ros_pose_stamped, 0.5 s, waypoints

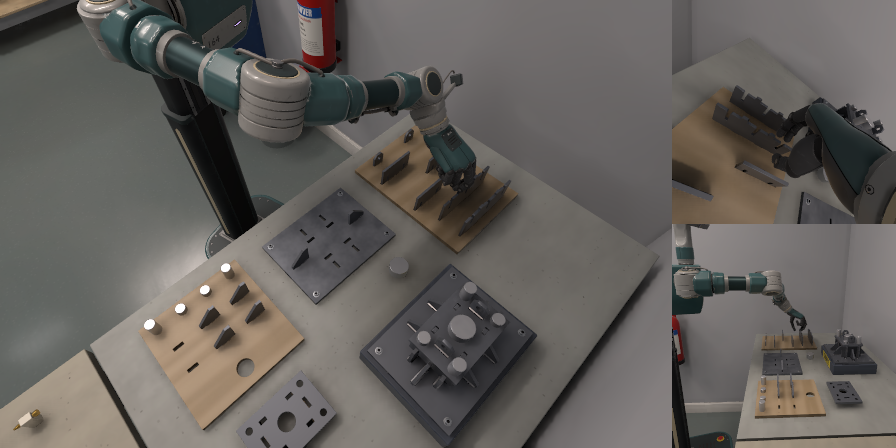R 644 81 959, 7 1 -100, 97 -25 6, 26, tips 15 26 124, 24 67 125, 6 67 125, -10 40 66, -21 40 59. Base. Camera 730 -512 1641, -30 44 -84, 85 53 -2
pose: {position: {x: 0.6439, y: 0.0815, z: 0.9594}, orientation: {x: 0.791, y: 0.610, z: 0.029, w: 0.017}}
gripper: {position: 0.0258}
thumb: {thumb_x: 0.0145, thumb_y: 0.0261, thumb_z: 0.1241}
index: {index_x: 0.0237, index_y: 0.0670, index_z: 0.1251}
middle: {middle_x: 0.0063, middle_y: 0.0668, middle_z: 0.1253}
ring: {ring_x: -0.0101, ring_y: 0.0402, ring_z: 0.0661}
little: {little_x: -0.0214, little_y: 0.0398, little_z: 0.0588}
base: {forward: 0.0000, left: 0.0000, turn_left: 0.000}

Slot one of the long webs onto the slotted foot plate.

pose: {position: {x: 0.6770, y: 0.1134, z: 0.9511}, orientation: {x: 0.792, y: 0.607, z: 0.070, w: -0.007}}
gripper: {position: 0.0259}
thumb: {thumb_x: 0.0146, thumb_y: 0.0269, thumb_z: 0.1243}
index: {index_x: 0.0237, index_y: 0.0663, index_z: 0.1251}
middle: {middle_x: 0.0062, middle_y: 0.0660, middle_z: 0.1254}
ring: {ring_x: -0.0101, ring_y: 0.0402, ring_z: 0.0655}
little: {little_x: -0.0215, little_y: 0.0389, little_z: 0.0594}
base: {forward: -0.0001, left: 0.0000, turn_left: 0.000}
